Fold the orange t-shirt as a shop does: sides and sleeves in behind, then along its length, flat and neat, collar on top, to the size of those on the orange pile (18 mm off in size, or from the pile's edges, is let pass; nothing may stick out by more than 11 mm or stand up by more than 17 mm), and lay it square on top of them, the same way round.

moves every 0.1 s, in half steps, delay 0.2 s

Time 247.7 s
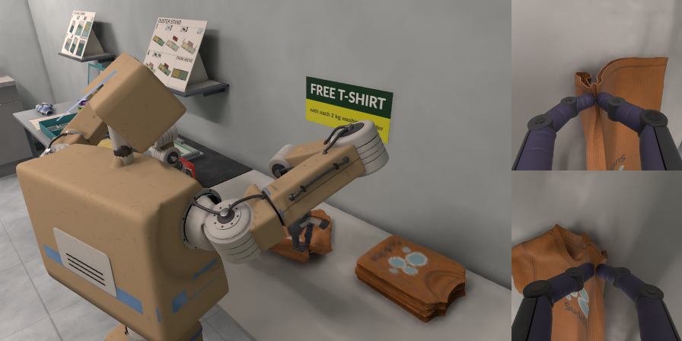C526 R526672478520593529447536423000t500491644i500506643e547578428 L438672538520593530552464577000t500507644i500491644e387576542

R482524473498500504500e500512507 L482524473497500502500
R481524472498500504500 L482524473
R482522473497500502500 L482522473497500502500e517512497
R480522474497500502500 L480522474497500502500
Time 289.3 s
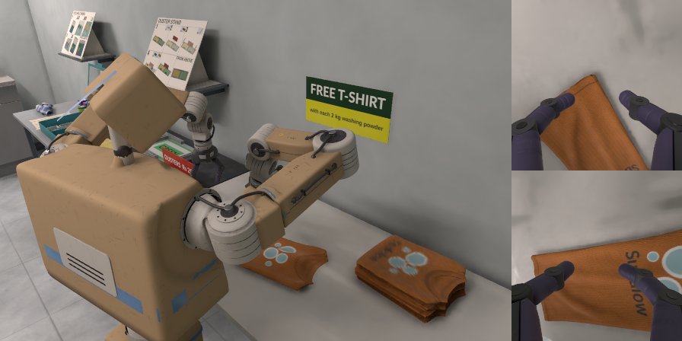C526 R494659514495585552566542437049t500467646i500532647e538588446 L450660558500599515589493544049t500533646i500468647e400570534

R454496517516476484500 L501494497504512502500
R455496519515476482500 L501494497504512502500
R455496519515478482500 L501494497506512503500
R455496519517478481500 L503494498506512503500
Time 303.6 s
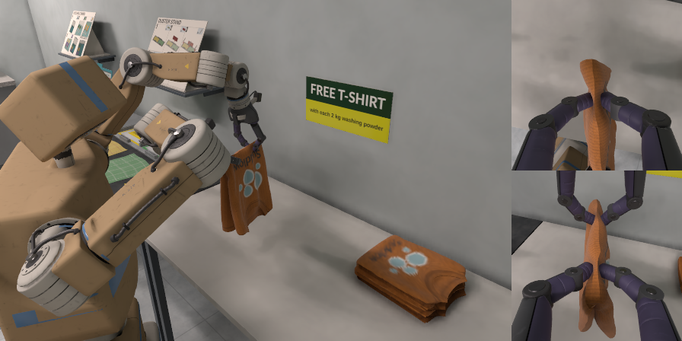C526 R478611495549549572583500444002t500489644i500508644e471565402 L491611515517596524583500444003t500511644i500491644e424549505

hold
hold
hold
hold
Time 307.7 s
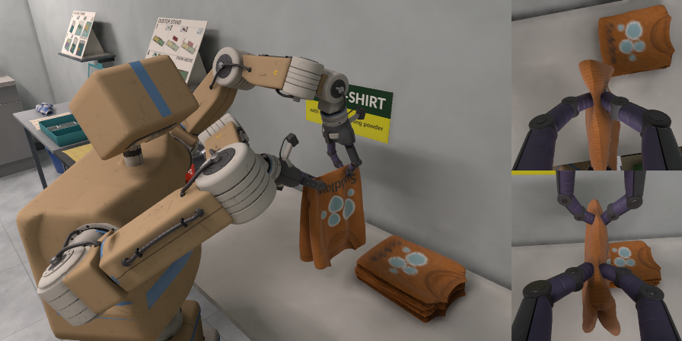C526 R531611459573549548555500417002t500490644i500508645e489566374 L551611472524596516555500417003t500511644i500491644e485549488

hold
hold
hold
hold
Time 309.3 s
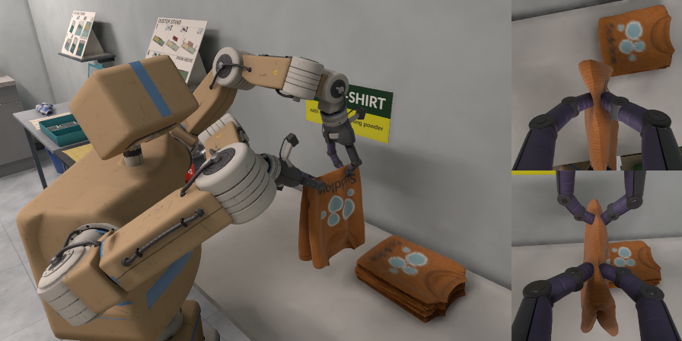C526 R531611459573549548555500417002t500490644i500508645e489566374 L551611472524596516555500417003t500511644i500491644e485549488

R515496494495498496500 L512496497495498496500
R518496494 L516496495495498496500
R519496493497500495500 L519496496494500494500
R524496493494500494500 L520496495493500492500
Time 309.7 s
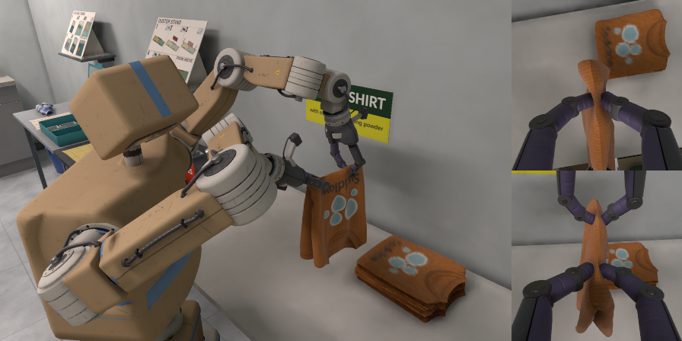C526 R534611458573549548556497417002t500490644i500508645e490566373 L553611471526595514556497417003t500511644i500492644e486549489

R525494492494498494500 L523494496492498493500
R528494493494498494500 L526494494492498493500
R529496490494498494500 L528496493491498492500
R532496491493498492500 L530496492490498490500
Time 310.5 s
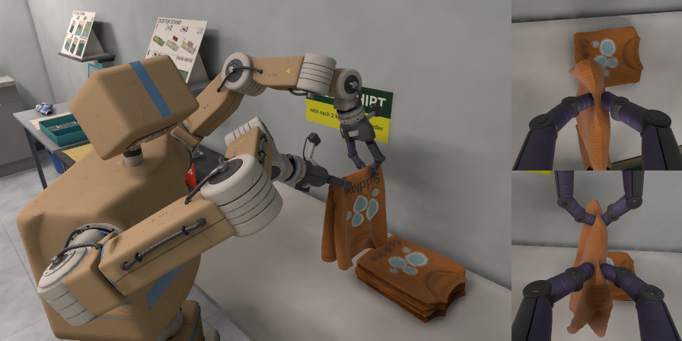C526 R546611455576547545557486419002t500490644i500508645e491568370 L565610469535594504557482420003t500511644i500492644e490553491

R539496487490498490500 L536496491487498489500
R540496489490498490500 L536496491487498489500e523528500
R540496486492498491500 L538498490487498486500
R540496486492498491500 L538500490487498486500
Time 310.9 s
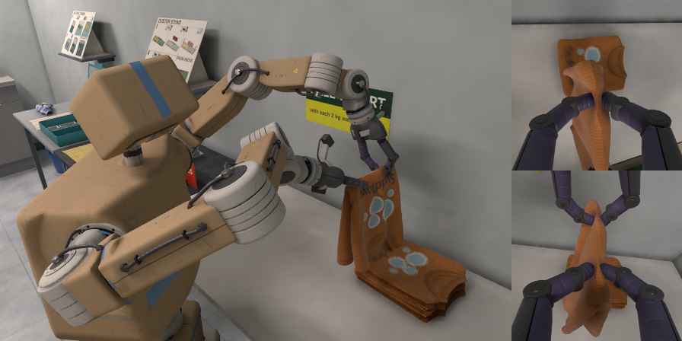C526 R555610453578545544557478421002t500490644i500508645e492570368 L574610467541591496557471423003t500511645i500492644e493556492

R540498486490496490500 L538498490486498487500
R539498487490496490500 L538496490486498487500
R539496484491498489500 L538498490486498487500
R539496484491498489500 L537498488485498486500
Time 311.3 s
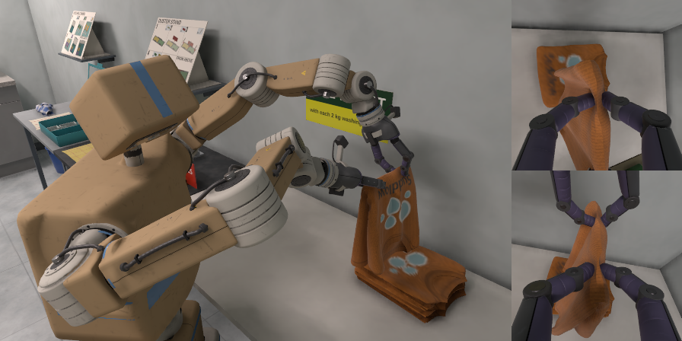C526 R564610450580543542557468424001t500490644i500508645e493571368 L583610464548587489555460427003t500511645i500492644e497560493

R538498485490496490500e501502506 L537500488485496486500
R539500487490496490500e497496511 L535500489486496487500
R538498485490498490500e496494514 L534500487486498487500
R537500483490498490500e497496515 L534500487485498486500
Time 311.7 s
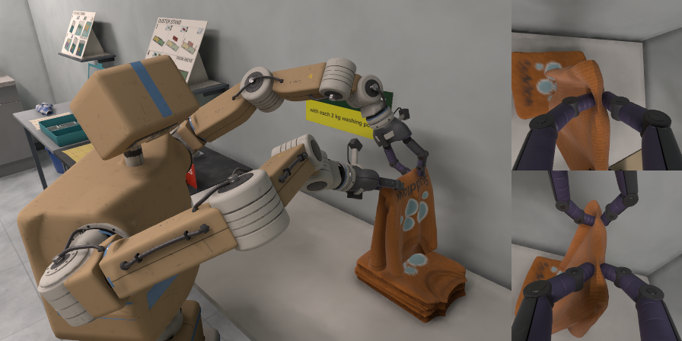C526 R573610447582541541556459428001t500490644i500508645e493572368 L592610462556581481553448433002t500511645i500492644e500564495

R535500484491498489500e498498517 L535502489486498485500
R536502486491498489500e499504519 L533506490487498486500
R535502484490496490500 L531504486486498487500
R532502484490496490500 L528504488486498487500
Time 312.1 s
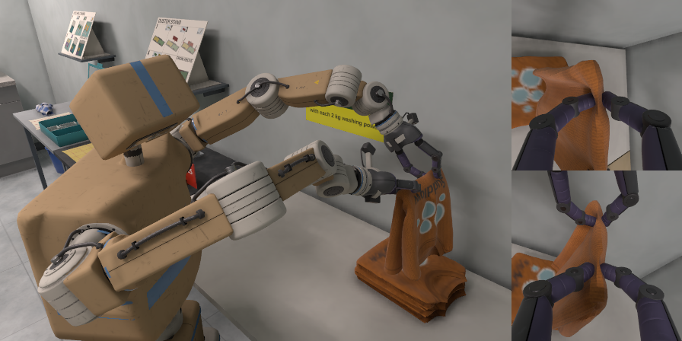C526 R582611444584538539554450433001t500490644i500508645e492570371 L600611459563573475549437440002t500511645i500493644e503569496

R530504485491498489500 L528506488487498489500
R529504486492498491500 L526504489489498488500
R529504486491498492500 L525504488489498488500
R526504485491498492500 L523504489489498488500
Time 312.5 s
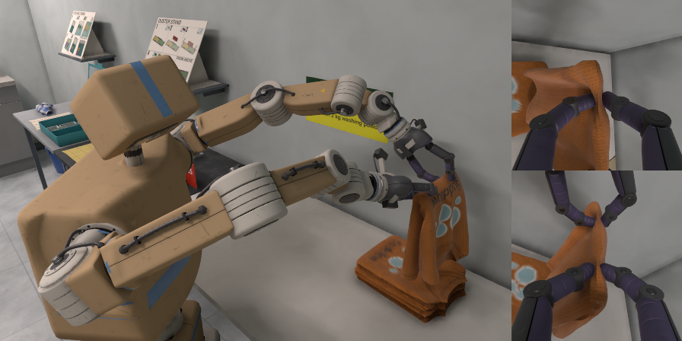C526 R590612441586535539552441438001t500490644i500508645e493573373 L608612456569565469544428447002t500512645i500493643e505574496

R525504488492498491500 L521506488489498488500
R522502487493500492500 L518506492490498490500t500474485
R519504489493500492500 L517504493490498490500
R517502490493498492500 L514502492491498492500
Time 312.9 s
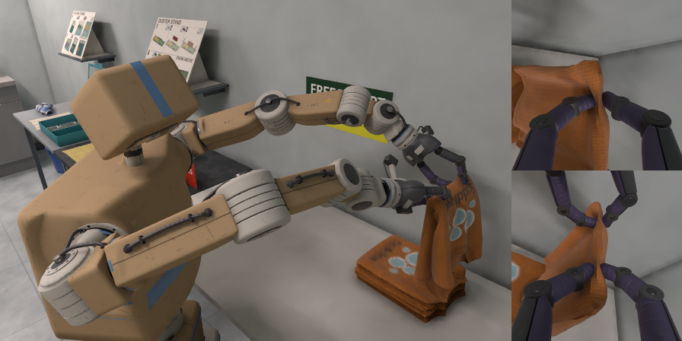C526 R596613438587532538549435442001t500490644i500508645e495576375 L614613454574557465539421453002t500512645i500493643e507580495

R515502489494498494500 L509504492493498492500
R510502490495500496500 L508504493493500492500
R509500492495500496500 L506502494493500492500
R507500496497500495500 L502502496494498494500
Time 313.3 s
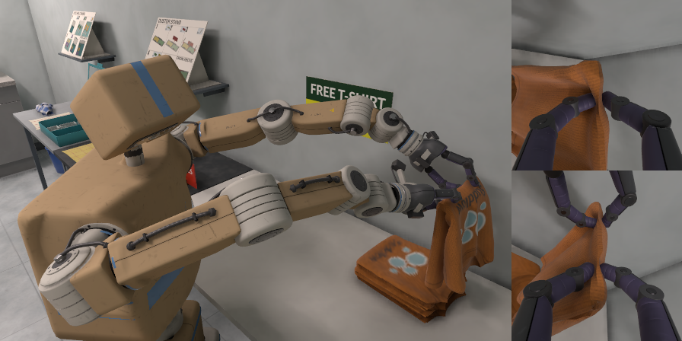C526 R601615437588530537547430446001t500490644i500508645e495579377 L619614452577551463536416459002t500512645i500493643e508585492

R504498495497500495500 L499500498
R500498496 L495500499498500497500
hold
hold
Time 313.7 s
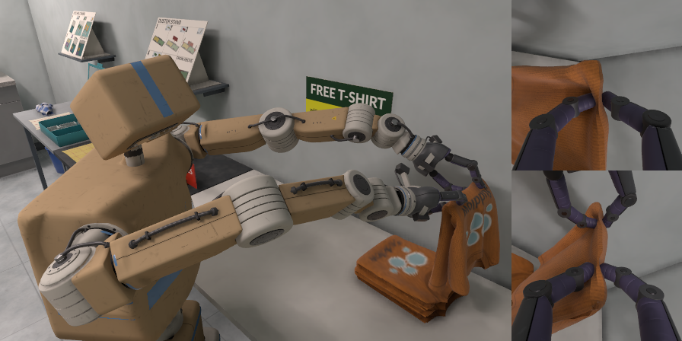C526 R603615436589528536545427448001t500490644i500508645e495580378 L622615451579547462533414462002t500512645i500493643e509590489

hold
hold
hold
hold
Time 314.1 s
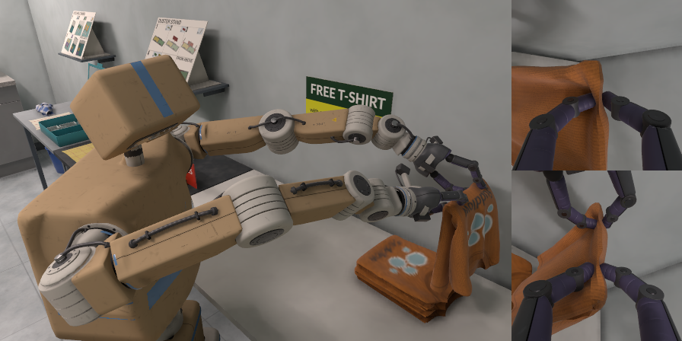C526 R604615435589528536544427448001t500490644i500508645e495580379 L622615451580546461532413462002t500512645i500493643e509590489

R495496496
hold
hold
hold
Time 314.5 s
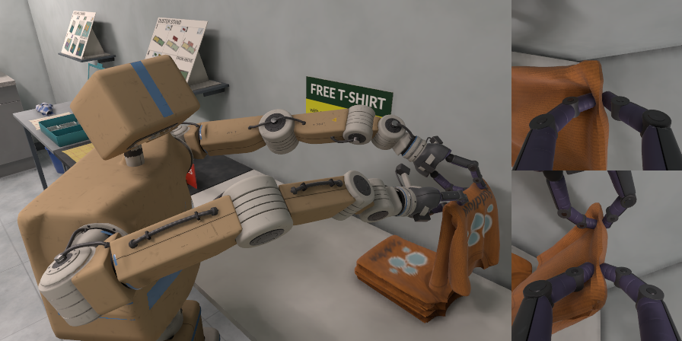C526 R604615435589528536544427448001t500490644i500508645e495580378 L622615451580546461532413462002t500512645i500493643e509590489

hold
hold
hold
hold
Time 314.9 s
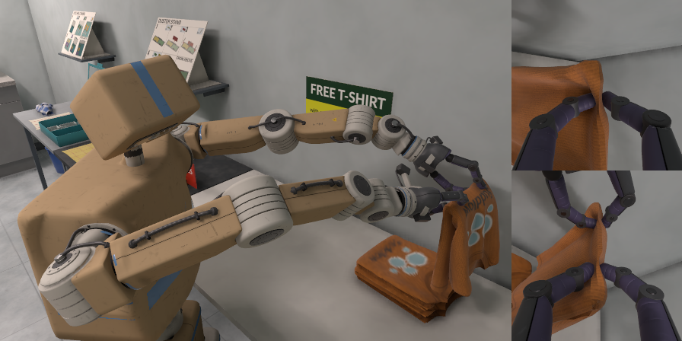C526 R604615435589528536544427448001t500490644i500508645e495580378 L622615451580546461532413462002t500512645i500493643e509590489

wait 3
R496504498 L491504501
R495512496 L491512501e500522484
R495516496 L490516499
R495516496500500500500 L489518502
R495516499 L489516502500498500500
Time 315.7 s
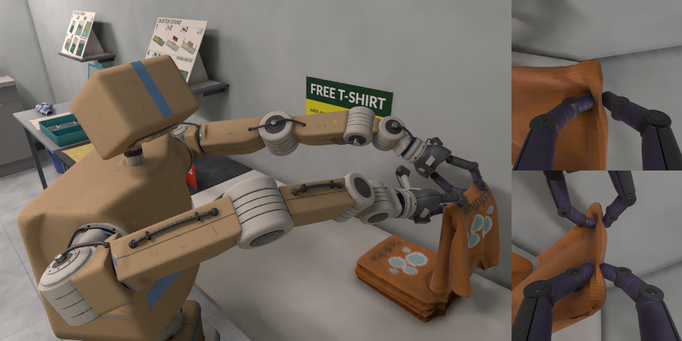C526 R604617435589528536544427448001t500490644i500508645e496581378 L622616451579546461532413462002t500512645i500493643e509591488

R495514499 L488516503
R495514499 L487514501500500500500
R495512499 L489512502
R493512500 L488512503
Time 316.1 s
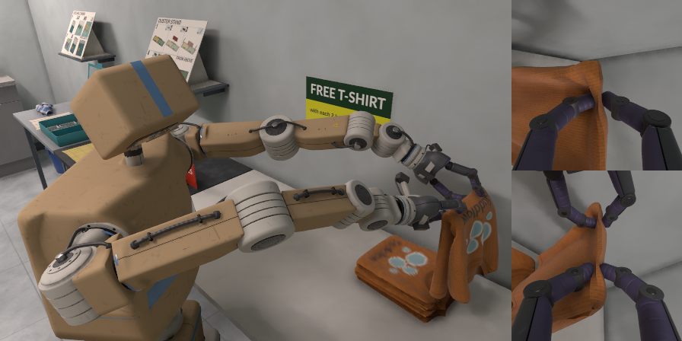C526 R604621435589528536545427448001t500490644i500508645e496583378 L622621451580547461533413463002t500512645i500493643e509593487

R492512502 L485514506
R489512504501500502500 L482518508501500502500e505504520
R489510509 L481512511e508508530
R486506508503500501500 L478506510503500501500
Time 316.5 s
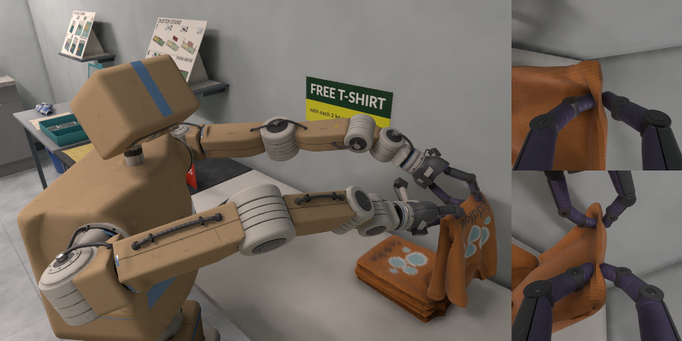C526 R603624435589528536544427448001t500490644i500508645e497584378 L622624451579547461533413462002t500512645i500493643e509594489

R485506511504500502500 L478504513504500502500
R484506512504500502500 L477504516504500502500
R482508513505500504500 L477506516503500505500
R482506513505500504500 L479506515503500505500
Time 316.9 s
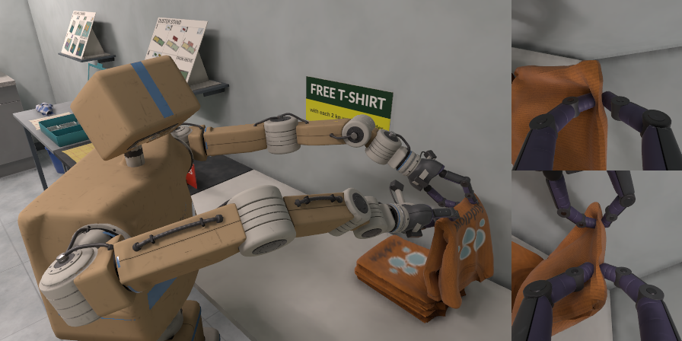C526 R601626437588529537546429447001t500490644i500508645e497585378 L620626453579549463534415461002t500512645i500493643e511595499

R481504516505500504500 L479506515505502504500
R481506516505500504500 L477508516506502506500
R481506516506500506500 L478508518506500506500
R482508513506500506500 L479508515506500506500
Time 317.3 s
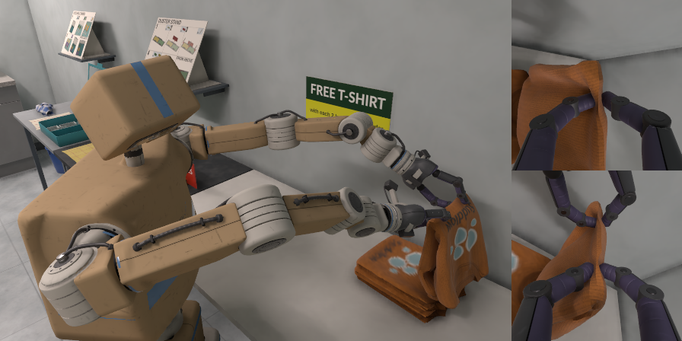C526 R598628441587530538548432445001t500490644i500508645e497585379 L616628457577552464536417458002t500512645i500493643e511595506

R482510513507500505500 L479510515507500505500
R481512516507500505500 L480510517508500507500
R481512516508500507500 L480512517507500508500
R480514514508500507500 L479514515507500508500
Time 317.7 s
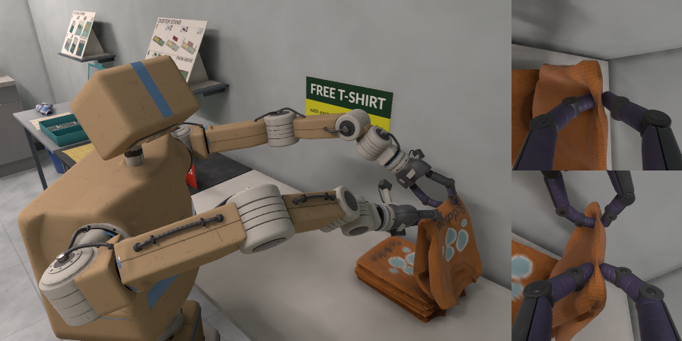C526 R595631444586532539550436442001t500490644i500508645e496585380 L613631460575557466540420454002t500512645i500493643e511595510

R480514514508500507500 L479514515508500507500
R481514516508500507500 L481512516508500507500
R481514516508500507500 L481514516508500507500
R481514516508500507500 L480514514508500507500
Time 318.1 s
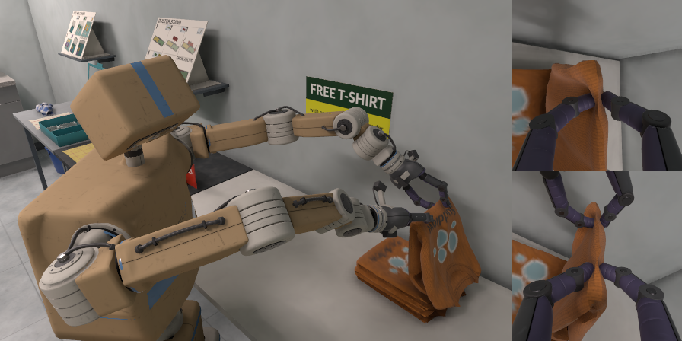C526 R592634448585534541553442438001t500490644i500508645e497587381 L610634464572562470544425450002t500512645i500493643e511595513

R482514513509498508500 L479514515508500507500
R482516513509498508500 L480514517507500508500
R482516513509500508500 L481516516507500508500
R481516516509500508500 L481516516509500508500
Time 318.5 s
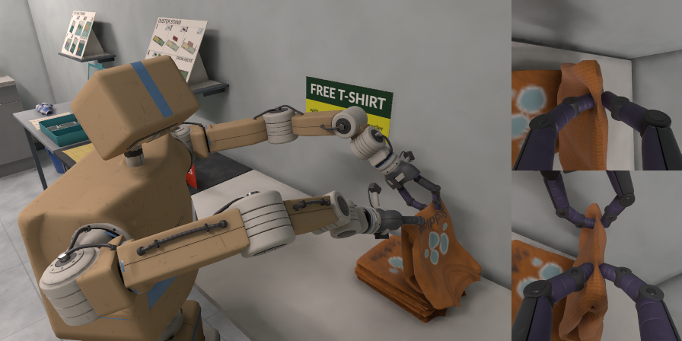C526 R589638452583536544556449435001t500490644i500508645e497588381 L606638468569567474547430446002t500512645i500493643e511594514

R481516516511500507500 L480516514509500508500
R483518515511500507500 L482516513508500507500
R482518513511500507500 L482516513508500507500
R482516513512498509500 L481516516508500507500
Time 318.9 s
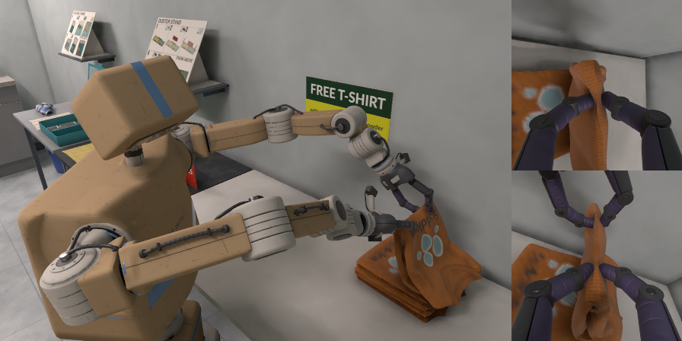C526 R586642455580537546559457432001t500490644i500508645e497591381 L603642471565572478551436442002t500511645i500493644e511594515

R482516513512500509500 L482516513507500508500
R484516512509500508500 L482518513507500508500
R484516512509500508500 L484516512507500505500
R485514511511500507500 L484514512507500505500
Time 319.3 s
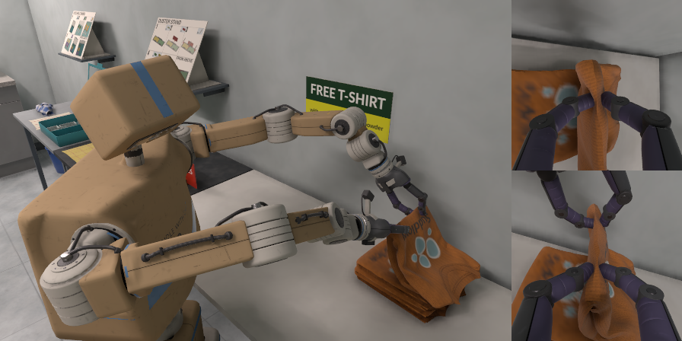C526 R583647458578538550562467429001t500490644i500508644e498594381 L600646475562577482554442439002t500511645i500492644e511594516

R485516511511500507500 L484516512506500506500
R485516511511498507500 L484516512506500506500
R485514511509498508500 L484516512507500505500
R484516509509500508500 L484516512507500505500
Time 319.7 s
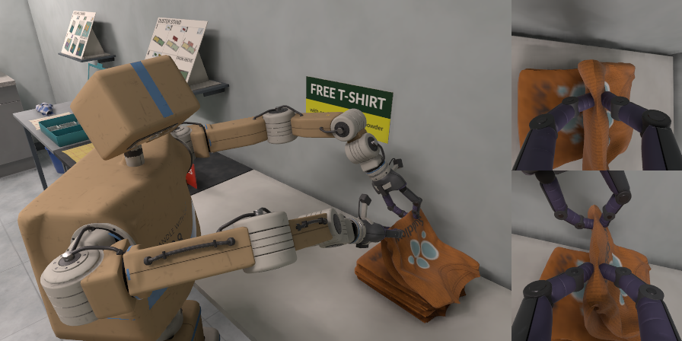C526 R580651462576539552563476426001t500490644i500508644e498598382 L598650478558580485556447436002t500511645i500492644e511595516

R486514508511500507500 L485514511506500506500
R487514510511500507500 L485514511506500506500
R489514509509500508500 L486514508506500506500
R486514508508500507500 L486514508505500504500
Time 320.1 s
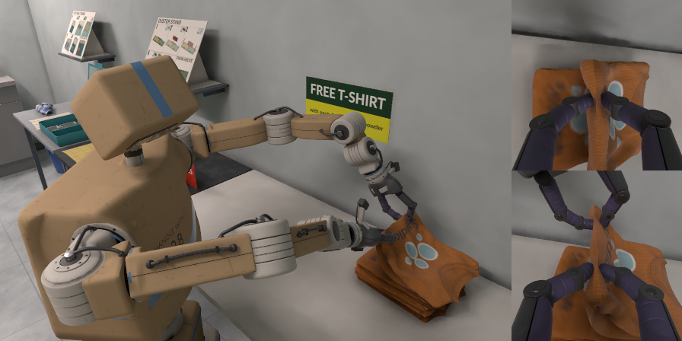C526 R578655464573540556565485425001t500490644i500508644e498601382 L596654480555582489558452434002t500511645i500492644e511596516

R488512507508500507500 L486512508505500504500
R488512507508500507500 L486512508506500503500
R488512507508500507500 L488510507505500504500
R492506502506500503500 L491506505
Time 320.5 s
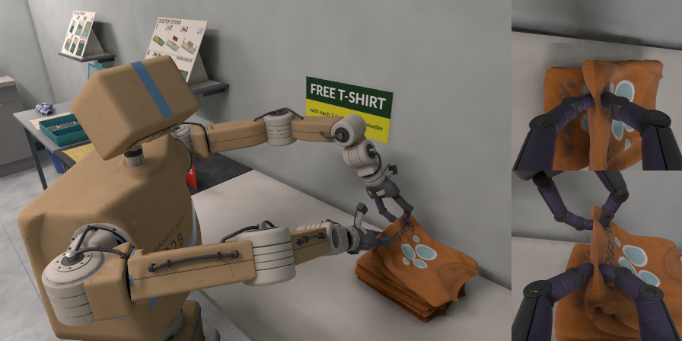C526 R576658466571540558565493425001t500490644i500508644e498605382 L593658483552585492559457432002t500511645i500492644e511597516

L494500501
L495496499502500499500
hold
hold
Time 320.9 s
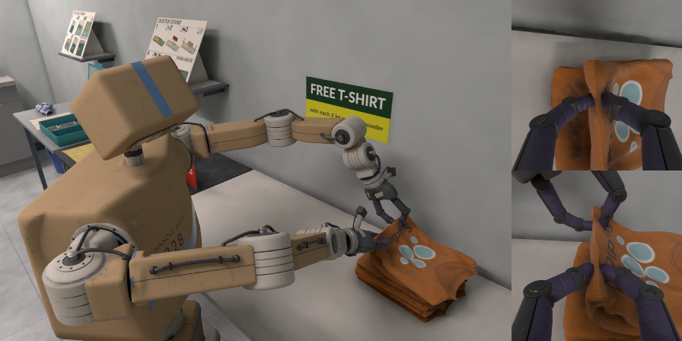C526 R575660468570539560565498424001t500490644i500508644e498607382 L592660484551586493560459431002t500511645i500492644e511597516

hold
hold
hold
L495496496
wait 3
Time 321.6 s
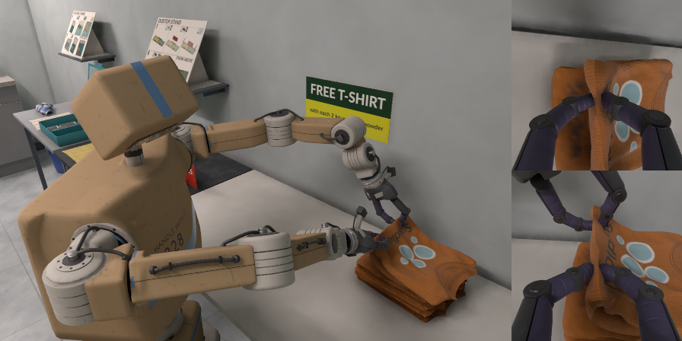C526 R575660468570539560565498424001t500490644i500508644e498607382 L592660484551586494560459431002t500511645i500492644e511597516

R494500501501500502500 L493502500
R490506503504500502500 L490506503501500502500
R489510504504500502500 L490508506505500504500
R490510503504500502500 L488510507505500504500
R490510506506500503500 L488512507505500504500
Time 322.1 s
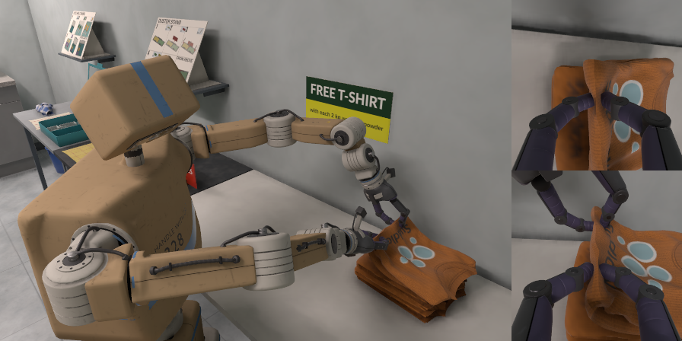C526 R574661468569539560566500424001t500490644i500508644e498608382 L592661484551586494560460431002t500511645i500492644e511598517

R489512509506500503500 L488514507505500504500
R488514507505500504500 L488512507506500503500
R488512507505500504500 L486512508507500505500
R488512507505500504500 L486512508506500506500
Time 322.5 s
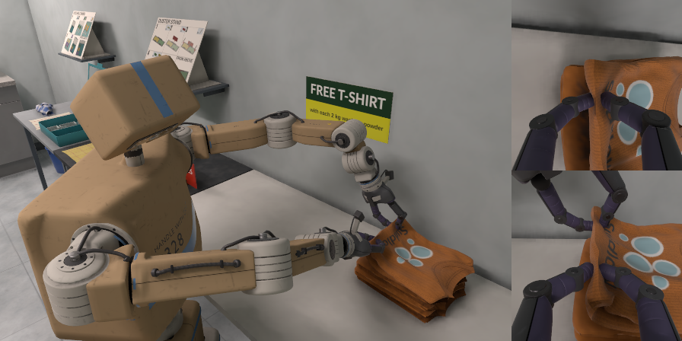C526 R573664470569539561565504425001t500490644i500508644e498611383 L590664486548588497561464430002t500511645i500492644e511598516

R488512507505500504500 L488512507506500506500
R488510507504500502500 L488512507505500504500
R490508506504500502500 L490510506505500504500
R491508505504500502500 L490508506505500504500
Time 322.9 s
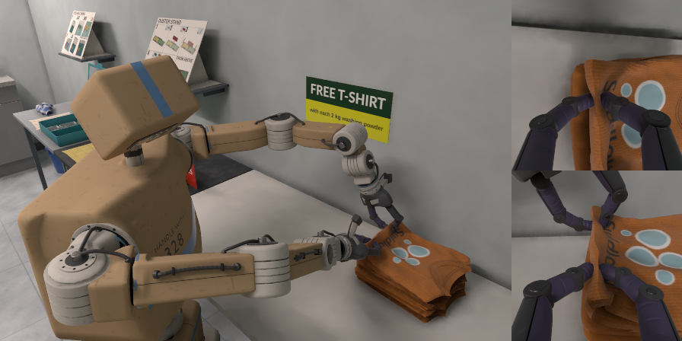C526 R571668472567539563565508425001t500490644i500508644e497614384 L589667488545589501563469428002t500511645i500492644e511599514

R492506502 L489506504506500503500
R490506503503500501500 L490504503
R492504502 L492502502504500502500
R494500501
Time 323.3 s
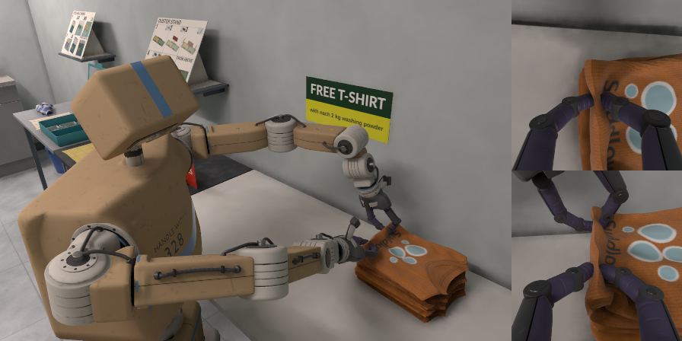C526 R570670474567539564565511425001t500490644i500508644e496616385 L587670489542591504563474427002t500511645i500492644e511600513

hold
hold
hold
Rt500520489i500470481 L493496500t500479488i500530481
R496496500t500504496i500489493 L492496502t500494496i500511494
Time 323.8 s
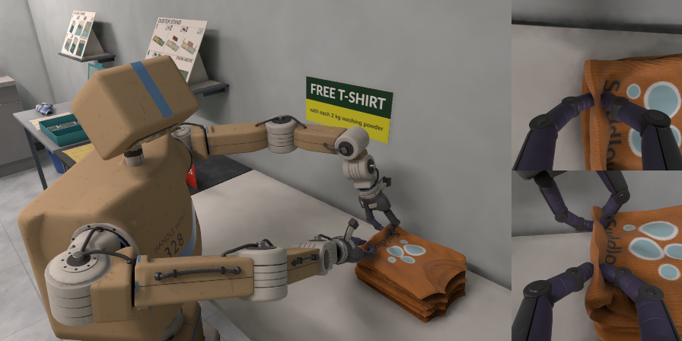C526 R569671474567539564565512425001t500490644i500508644e496617386 L587670490541591505564476427002t500511645i500492644e512600512

R494496501t500486501i500513501 L492496502t500513501i500487501
R492496502t500479502i500522502 L492496502t500520501i500478502
R494494501t500478503i500526503 L492496502t500521501i500475502
R494494501t500487501i500517502 L492496502t500512501i500483502
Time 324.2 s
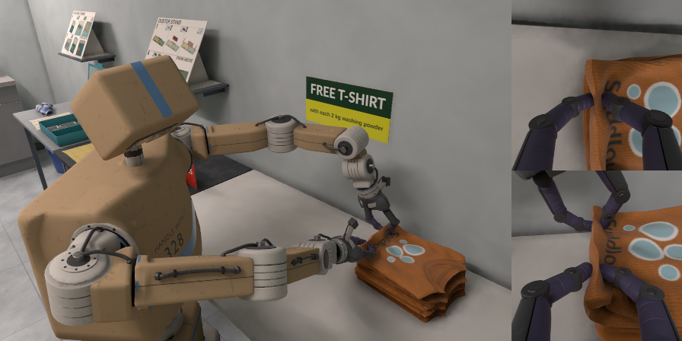C526 R569671475567539564565512425004t500487644i500509644e496617386 L586670490541591505564476427006t500513644i500491644e511600513

R494494501t500497500i500506500 L492494502t500503501i500494501
L492494502
R495492499i500499500 L494492501t500499500i500501500
R495492499 L494492501
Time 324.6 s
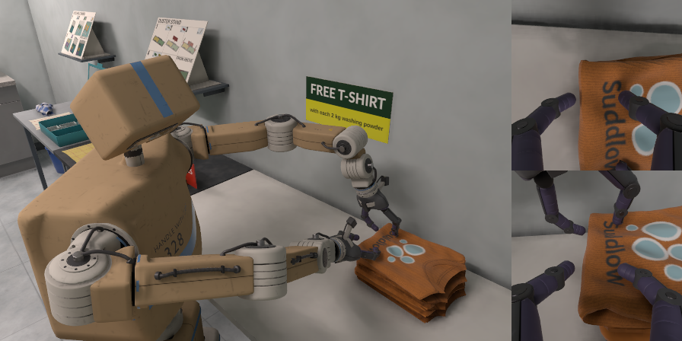C526 R568671476567539564565512425048t500467646i500532647e496617387 L586670491541591505564476427048t500532646i500468647e511600514

R496490500 L494492501
R496488500 L494490501
R496482500 L493482500
R495476499 L493476500
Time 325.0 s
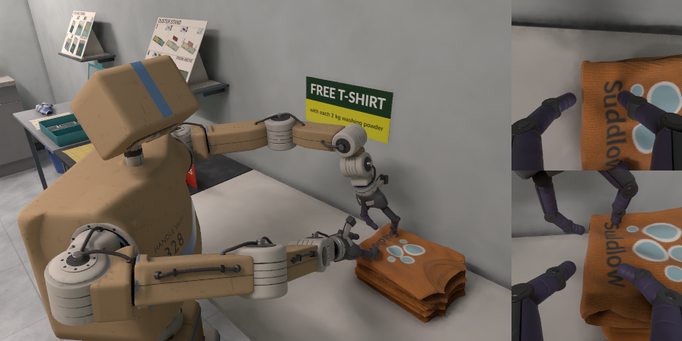C526 R568670476567539564565512425045t500469646i500531647e496616387 L585669492541591505564476427046t500531646i500469647e511599515

R495470499 L495472499
R496468498 L496470500
R496468498 L495468499
R498468497 L495468499
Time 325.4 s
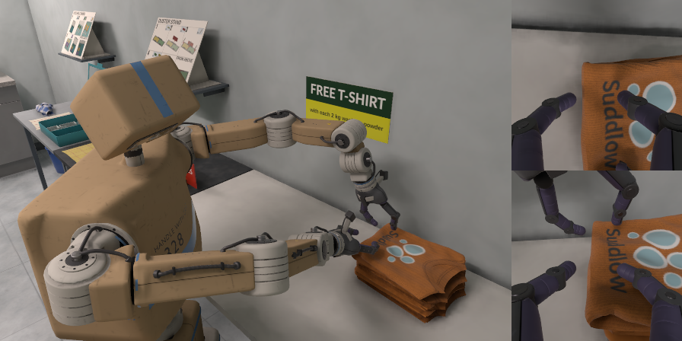C526 R567666476567539564565512425045t500469646i500531647e497613386 L585665492541591505564475427046t500531646i500469647e511597516

R498468497 L495468496499500498500
R500468496 L497468495
R500466496498500501500 L500466496
R501464495 L500464496497500499500
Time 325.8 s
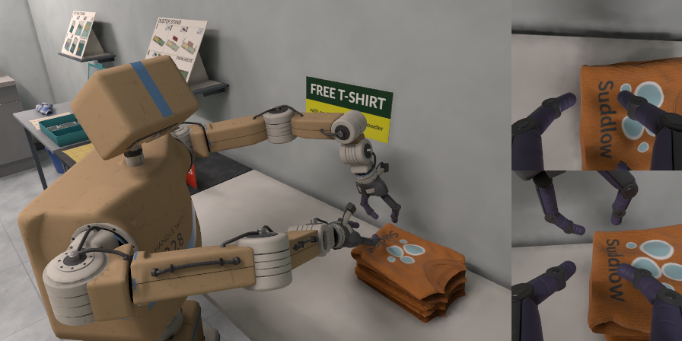C526 R567660476567539564565512425045t500469646i500531647e498608384 L585659492542591505564475427046t500531646i500469647e511594515

R502464492498500501500 L499466494
R502464492498500501500 L500466493499500498500
R502464492498500501500 L502464492498500497500
R504464491498500501500 L500464493
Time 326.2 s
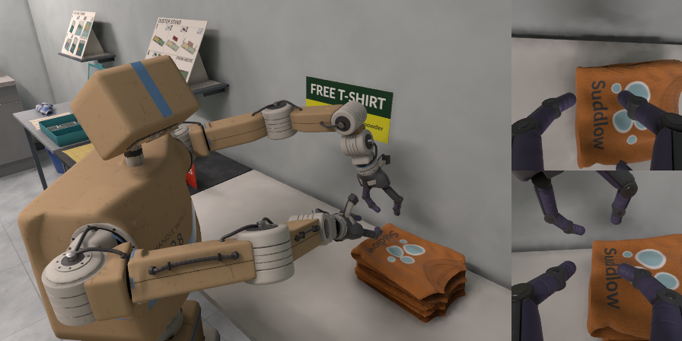C526 R568653475566540563565511425045t500469646i500531647e498603383 L586653491542591504563473427046t500531646i500469647e510590514

R504462491497500499500 L500464493498500497500
R504466491 L499468491
R500476493498500501500 L499478494499500498500
hold
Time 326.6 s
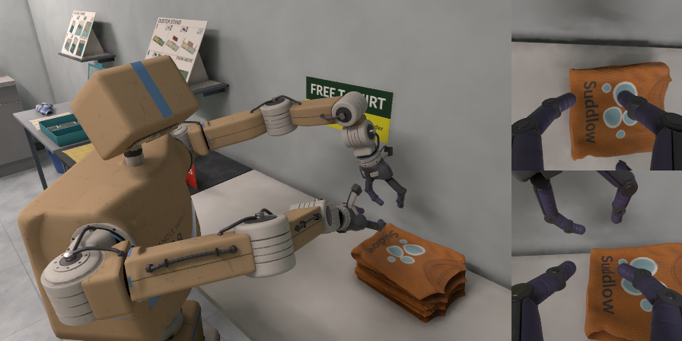C526 R569646474566541563565510425045t500469646i500531647e498598382 L587646490544590502563471428046t500531646i500469647e510586512

hold
hold
L495496499
R497498495
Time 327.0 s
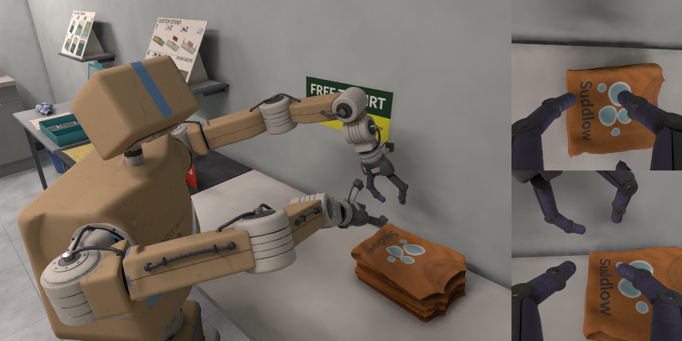C526 R570644473566542562565510425045t500469646i500531647e498596381 L587643489544590502563471428046t500531646i500469647e509585511

R497500483t500507499i500490498
R497502467499500498500t500503500i500497500
R498502457t500510498i500486497
R499504450499500498500t500499501i500502501
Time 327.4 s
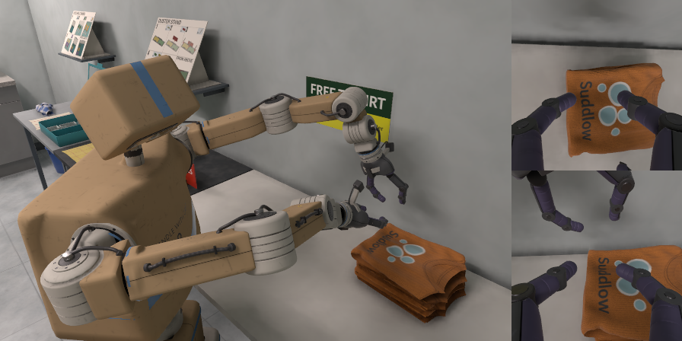C526 R570644471566542562565510425039t500472646i500527646e498596380 L587643489544590502563471428046t500531646i500469647e509585510

R498508448499500498500 L495498499
R498512448t500496501
R500514444499500498500
R499514443498498497500
